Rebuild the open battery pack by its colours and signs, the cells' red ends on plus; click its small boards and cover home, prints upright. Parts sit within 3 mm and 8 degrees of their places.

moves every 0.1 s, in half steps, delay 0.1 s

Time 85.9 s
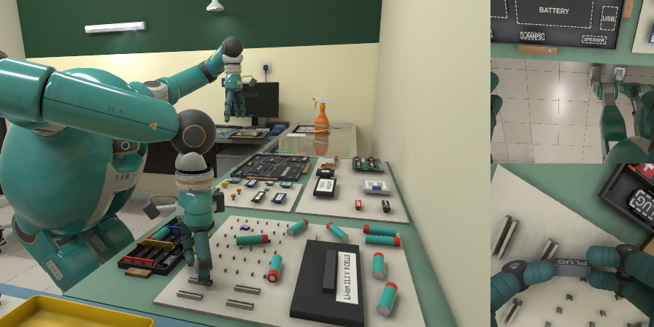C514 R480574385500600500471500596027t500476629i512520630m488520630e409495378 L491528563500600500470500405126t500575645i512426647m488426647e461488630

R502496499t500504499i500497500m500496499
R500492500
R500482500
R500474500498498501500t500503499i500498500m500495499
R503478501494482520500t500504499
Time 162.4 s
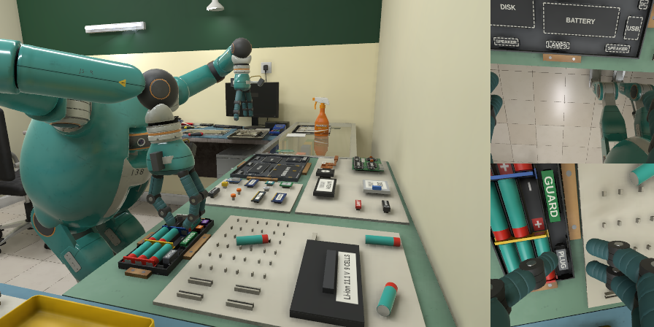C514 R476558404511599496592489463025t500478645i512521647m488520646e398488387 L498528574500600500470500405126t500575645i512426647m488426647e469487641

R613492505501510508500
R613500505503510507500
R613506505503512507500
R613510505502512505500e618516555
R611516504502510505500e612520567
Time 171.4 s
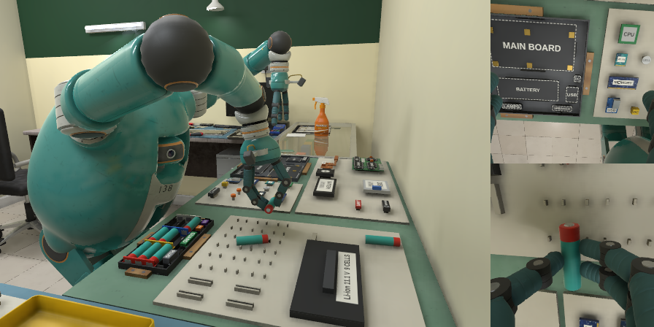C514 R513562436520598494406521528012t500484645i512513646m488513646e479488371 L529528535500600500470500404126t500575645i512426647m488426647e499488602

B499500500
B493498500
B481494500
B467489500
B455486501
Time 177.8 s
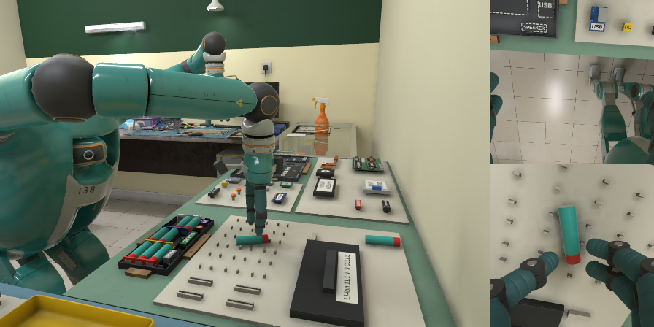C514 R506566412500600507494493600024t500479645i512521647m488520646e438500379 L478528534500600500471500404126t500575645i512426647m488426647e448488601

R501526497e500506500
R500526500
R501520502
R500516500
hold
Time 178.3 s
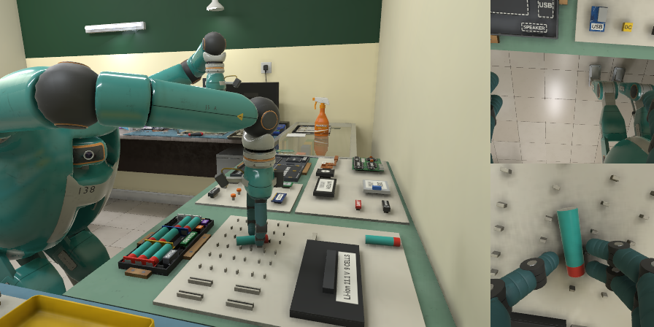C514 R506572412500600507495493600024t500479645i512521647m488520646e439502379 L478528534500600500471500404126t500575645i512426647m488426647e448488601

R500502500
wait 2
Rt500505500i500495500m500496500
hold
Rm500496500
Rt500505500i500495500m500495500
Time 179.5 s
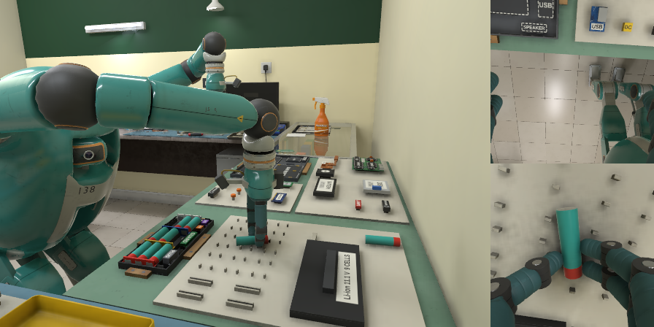C514 R506572412500600507495493600014t500484645i512515647m488516647e439502379 L478528534500600500471500404126t500575645i512426647m488426647e448488601

hold
R500496500t500512495i500490496m500490496
R500490500
R500480500
R500470500m500490497
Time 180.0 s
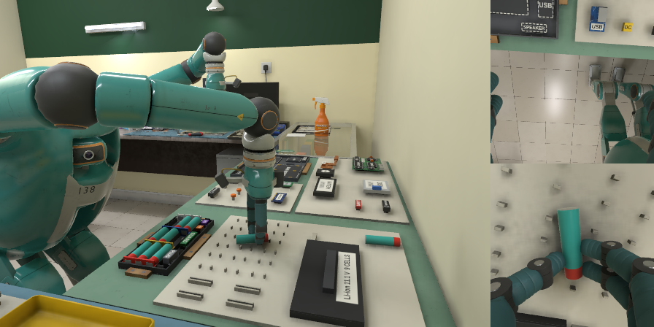C514 R506570412500600507495493600012t500485645i512514646m488515646e438501379 L478528534500600500471500404126t500575645i512426647m488426647e448488601

R489464505500514500500
R471464513502538499500
R452470519505560498500e469464464
R437476525505574498500e459464457
R425486528506580499500e454464459
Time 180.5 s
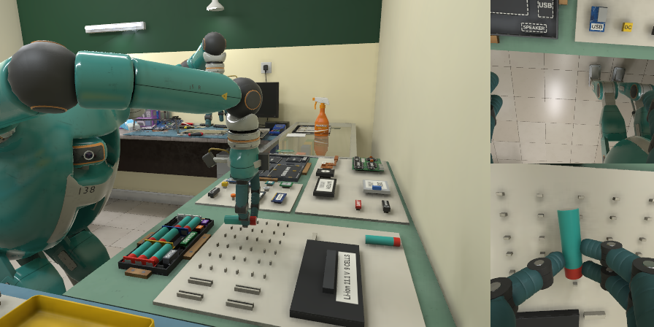C514 R497561416504599509535490593012t500485645i512514646m488515647e431493372 L478528534500600500471500404126t500575645i512426647m488426647e448488601

R423492529505582498500
R423498529505584496500
R424500531505584496500
R422506532505584496500
R427508532504582494500e486476497
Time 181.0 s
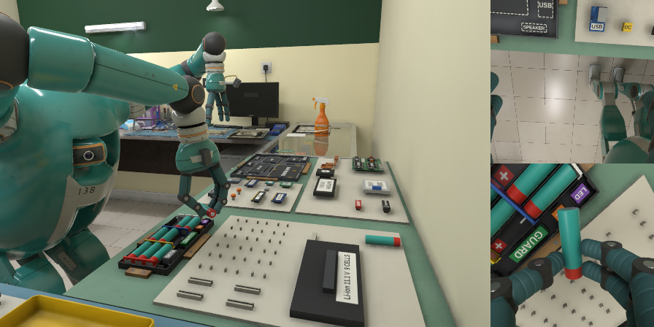C514 R476561425516599506589483541012t500485645i512514646m488515647e421486365 L478528534500600500471500404126t500575645i512426647m488426647e448488601

R428512530502580495500e500480509
R430518531502580495500e512486517
R440520527500570496500
R458518518499552498500
R474512511500532500500
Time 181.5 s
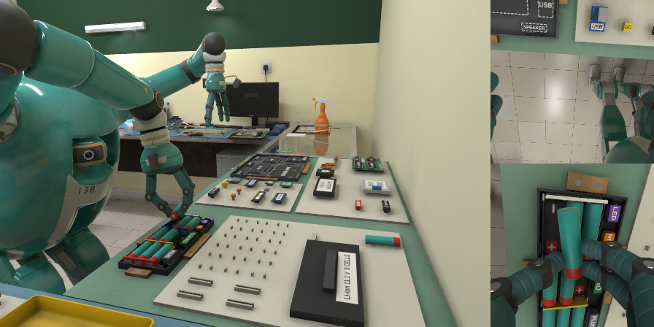C514 R459565432521598495595479479012t500485645i512514646m488515647e424483369 L478528534500600500471500404126t500575645i512426647m488426647e448488601

R489506505501514502500
hold
hold
R498502501502506499500
R496504502502510499500
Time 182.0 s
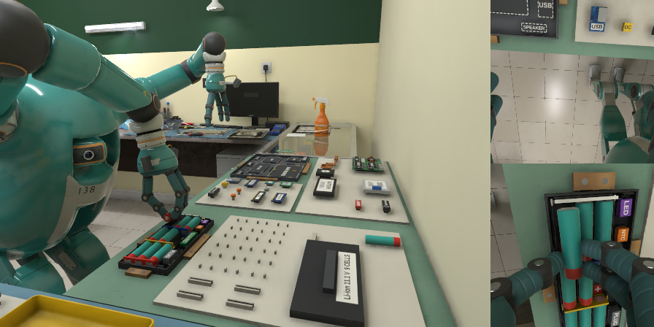C514 R458566433520598494593479471012t500485645i512514646m488515647e425483370 L478528534500600500471500404126t500575645i512426647m488426647e448488601

R498506501
R499508503500502500500
R501510502
R500508500
R500506500
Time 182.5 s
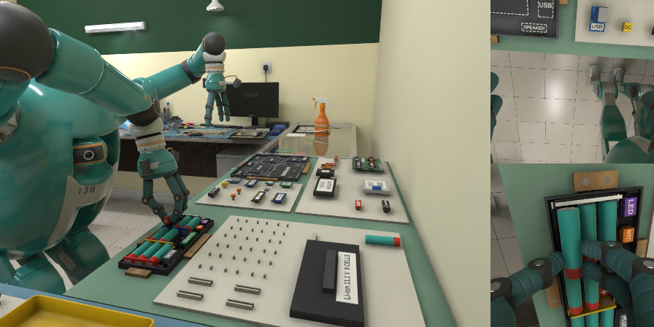C514 R457569433520598494592479468012t500485645i512514646m488515647e426484370 L478528534500600500471500404126t500575645i512426647m488426647e448488601

R500504500
hold
hold
Rt500508497i500492497m500492497
Rt500503499i500497499m500497499
Rt500499500i500501500m500501500
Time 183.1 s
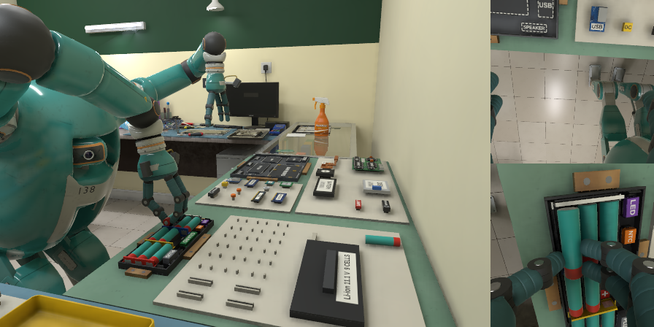C514 R457569433520598494592479468013t500485645i512514646m488515647e426485370 L478528534500600500471500404126t500575645i512426647m488426647e448488601

Rt500498500i500502500m500502500
Rt500497500i500504500m500504500
Rt500496500i500505500m500504500
Rt500496500
Rt500497500i500503500m500502500
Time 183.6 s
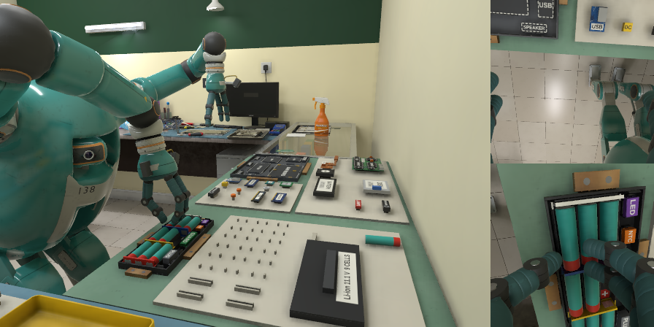C514 R457569433520598494592479468021t500481645i512519646m488519647e426485370 L478528534500600500471500404126t500575645i512426647m488426647e448488601

R500498500
R500488500
R504476498500496500500
R526464491500474504500
R553458481502450510500
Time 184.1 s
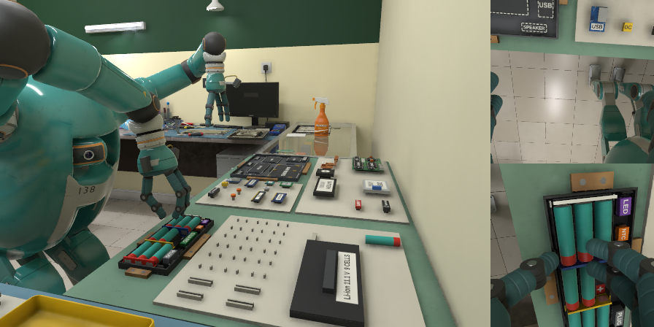C514 R460564432519598495595480476024t500479645i512520646m488520647e424483369 L478528534500600500471500404126t500575645i512426647m488426647e448488601

R573464477502436510500e486498489
R584474472500430511500e503504501
R592480471498424510500e519520509
R596488471497422508500e534548513
R598496470495420509500e545562522
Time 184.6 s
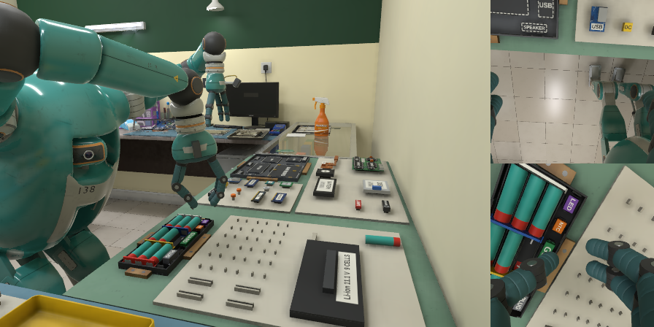C514 R483557425509599505591490540024t500479645i512520646m488520647e426487369 L478528534500600500471500404126t500575645i512426647m488426647e448488601

R601504467493418510500
R604506468492416506500
R605514469491416504500
R591520473493424503500
R567520479496444500500
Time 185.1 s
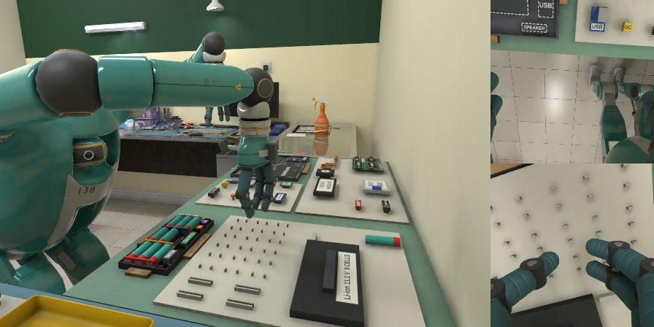C514 R509560416499600502539499592024t500479645i512520646m488520647e442499385 L478528534500600500471500404126t500575645i512426647m488426647e448488601

R542514486497464497500
R518506492t500499500
hold
R500500500
hold
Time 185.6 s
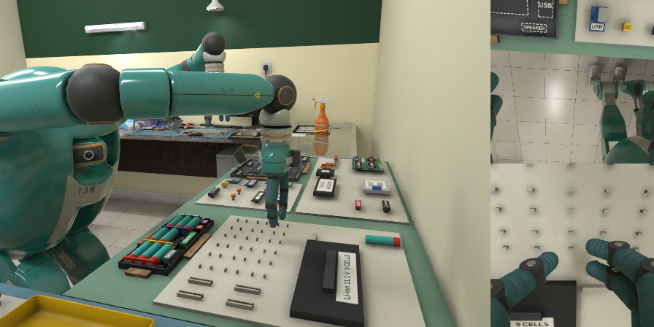C514 R515562414500600500524500597025t500478645i512520646m488520647e444502389 L478528534500600500471500404126t500575645i512426647m488426647e448488601

B503501500
B511503500
B524506500
R506504499 B537509500
B548511500
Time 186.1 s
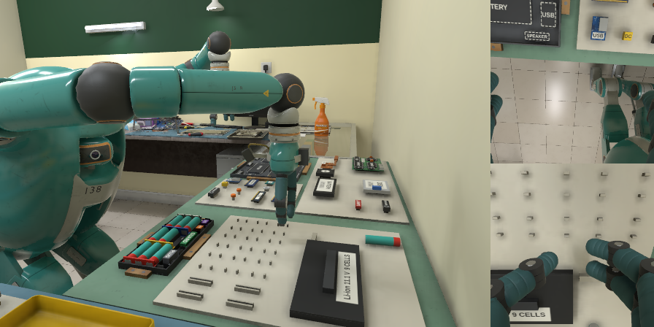C514 R524561413501600500524500597025t500478645i512520646m488520647e454502389 L487527534501600500471500404126t500575645i512426647m488426647e458488600

B555513500
B558514500
B557514500
B552512500
B544510500
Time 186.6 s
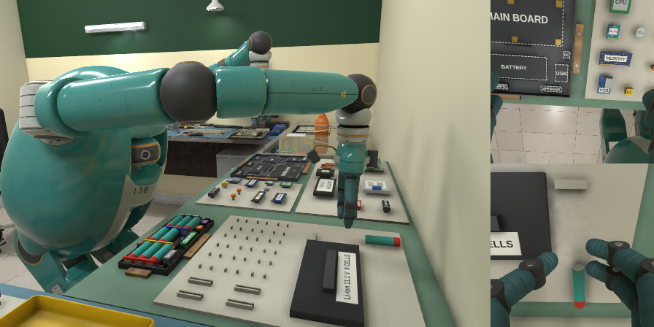C514 R556562411500600500524500597025t500478645i512520646m488520647e485502387 L519528532500600500471500404126t500575645i512426647m488426647e489488599

B534508500
B521505500
hold
hold
hold
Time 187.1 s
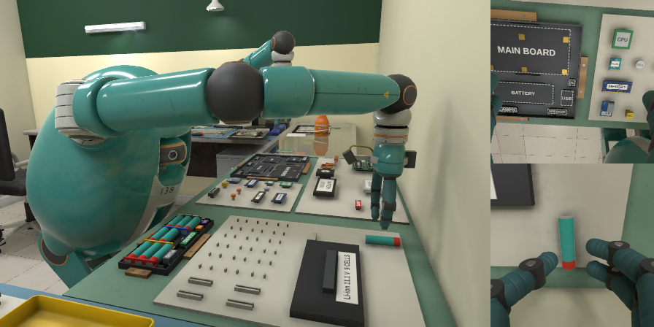C514 R566562411500600500524500597025t500478645i512520646m488520647e496502386 L529528531500600500471500404126t500575645i512426647m488426647e499488598

hold
hold
hold
hold
hold
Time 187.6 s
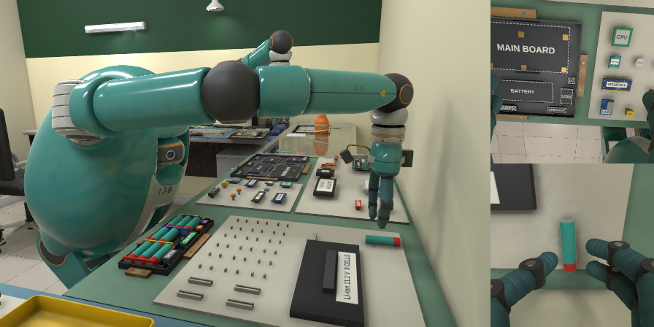C514 R566562411500600500524500597025t500478645i512520646m488520647e495502386 L529528531500600500471500404126t500575645i512426647m488426647e499488598

hold
R502502499
R505514496
R508528492
R506536493
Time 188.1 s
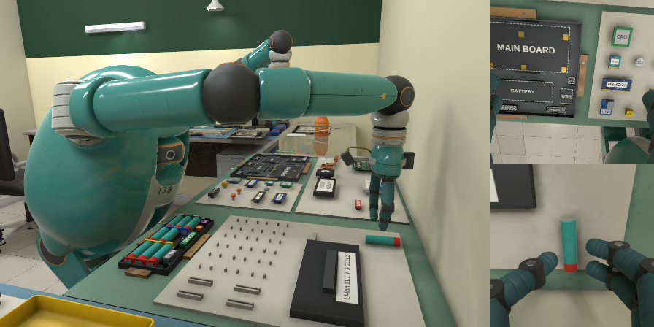C514 R567565410500600500524500597025t500478645i512520646m488520647e496504387 L529528531500600500471500404126t500575645i512426647m488426647e499488598

R503538497
R502530499
R500520500
R500510500
hold
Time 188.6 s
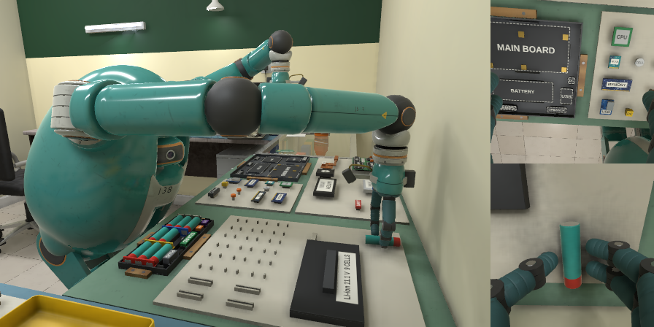C514 R567572409500600500524500597025t500478645i512520646m488520647e496507387 L529528531500600500471500404126t500575645i512426647m488426647e499488598

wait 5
R499498498
hold
R500500500
hold
Rt500503500i500496500m500496500
Rt500504500i500495500m500495500
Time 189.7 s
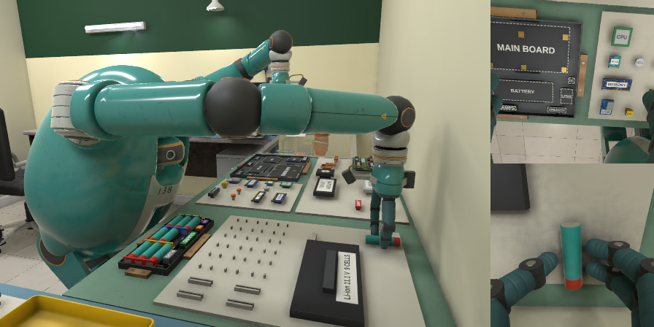C514 R567572409500600500524500597024t500478645i512520646m488520647e496507387 L529528531500600500471500404126t500575645i512426647m488426647e499488598

Rm500495500
Rt500504500i500495500m500495500
Rt500504500i500495500m500495500
Rt500504500i500495500m500495500
Rt500501499i500499499m500498499
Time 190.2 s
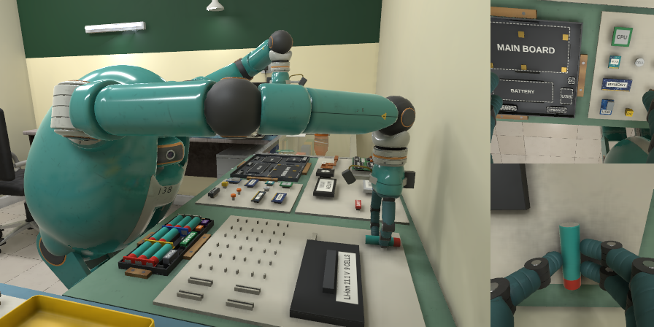C514 R567572409500600500524500597014t500483646i512514647m488514647e496507387 L529528531500600500471500404126t500575645i512426647m488426647e499488598

R500500500t500506498i500496498m500495498
Rt500511495i500492496m500492496
Rt500513495i500491497m500491496
Rt500513495i500491497m500490496
R500492500
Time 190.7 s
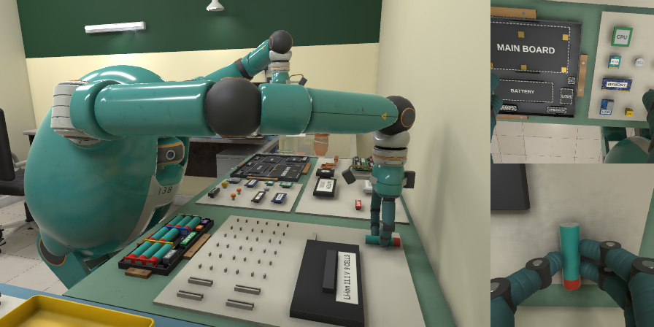C514 R567572409500600500524500597012t500484645i512513646m488513646e496507387 L529528531500600500471500404126t500575645i512426647m488426647e499488598

R500484500
R500476500i500491497
R496470500500504500500t500501500i500498500m500498500
R473462503498522501500i500500501m500500501
R443460505496542502500t500499501i500499500m500499500e470460452
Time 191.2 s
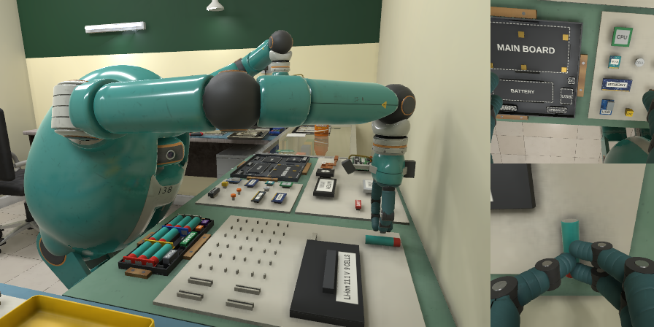C514 R565564410500600500531500595000t500493642i512506644m488506644e495503384 L529528531500600500471500404126t500575645i512426647m488426647e499488598

R437470506496544502500t500497503i500500502m500500502
R462486503498524501500t500498503i500499502
Rt500499503m500500502
Rt500502501i500498501m500498501
R501500502501500502500t500504500
